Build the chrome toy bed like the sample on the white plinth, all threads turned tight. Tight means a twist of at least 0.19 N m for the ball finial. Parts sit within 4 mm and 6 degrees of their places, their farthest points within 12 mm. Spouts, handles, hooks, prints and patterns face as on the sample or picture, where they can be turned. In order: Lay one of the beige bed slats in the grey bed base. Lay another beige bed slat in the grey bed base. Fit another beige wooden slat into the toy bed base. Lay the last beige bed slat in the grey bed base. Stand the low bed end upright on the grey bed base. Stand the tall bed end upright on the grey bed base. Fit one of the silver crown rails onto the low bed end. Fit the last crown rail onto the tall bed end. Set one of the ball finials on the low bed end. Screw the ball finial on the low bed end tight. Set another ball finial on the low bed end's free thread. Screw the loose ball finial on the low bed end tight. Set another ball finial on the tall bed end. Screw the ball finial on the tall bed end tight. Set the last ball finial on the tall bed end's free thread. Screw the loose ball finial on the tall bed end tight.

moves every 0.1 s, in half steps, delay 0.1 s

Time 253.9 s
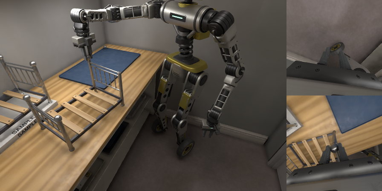C538 R422600460500600500573500568025e452557524 L610733431500600500401500513030e631615459

R500502498500612500500
R500502498498612500500
R500502500498610500500
R500502500498610500500
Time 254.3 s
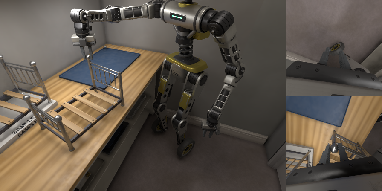C538 R422600460500600500600500491025e452558524 L610733431500600500401500513030e631615459

R498502498498610500500
R498502498500610500500
R498502498498610500500
R500502500498610502500
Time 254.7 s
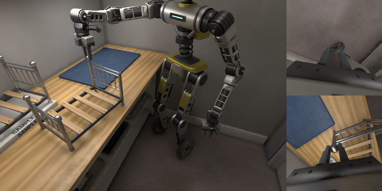C538 R422600460500600500561500420025e452559524 L610733431500600500401500513030e631615459

R500502500498612500500
R498502500500612500500
R498502500500610500500
R500502500500610500500
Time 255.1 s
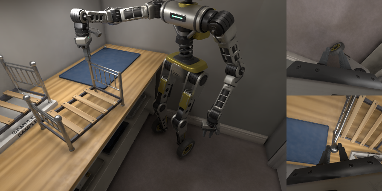C538 R422600460500600500482500402025e452560524 L610733431500600500401500513030e631615459

R500502500500610502500e502514498
R498502500500610500500
R498502500500610500500
R500502500500612500500
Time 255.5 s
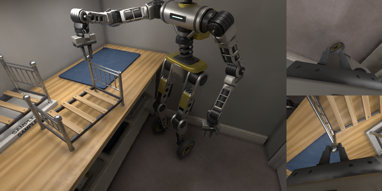C538 R422600460500600500415500447025e453562523 L610733431500600500401500513030e632615459

R500502500500604500500
R500502500500564500500
hold
hold
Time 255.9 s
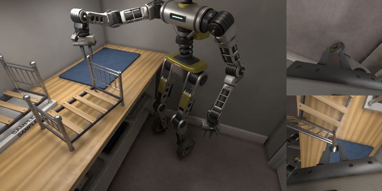C538 R422600460500600500400500494025e453563523 L610733431500600500401500513030e632615459

hold
R500502500500454500511
R500502500500408500500
R500500500500390500500
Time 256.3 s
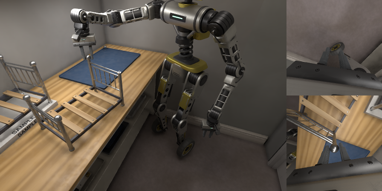C538 R422601460500600500408500462036e453563523 L610733431500600500401500513030e632615459

R500498500500390502500
R500498500500390502500
R500500500500390500500
R498500500500390500500
